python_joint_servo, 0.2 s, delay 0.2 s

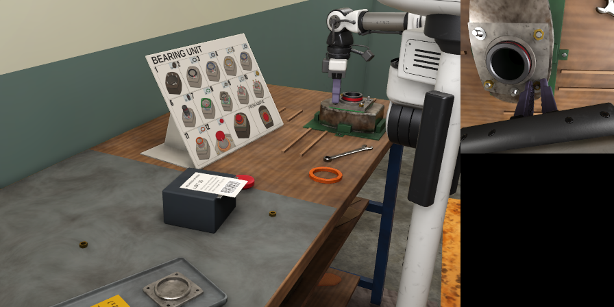R joints 79 110 -96 88 -70 86 150, 700 -315 943, -1 -1 -100, -60 80 0, 13. Torso joints 579. Base. Camera -245 845 1360, 72 -58 -38, -63 -78 0
arm.servo_j([1.372, 1.927, -1.670, 1.528, -1.214, 1.502, 2.618])
arm.gripper.move(0.013)
torso.move(0.579)
base.move(0.000, 0.000, 0.000)

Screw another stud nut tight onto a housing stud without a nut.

arm.servo_j([1.371, 1.927, -1.669, 1.527, -1.213, 1.502, 2.616])
arm.gripper.move(0.016)
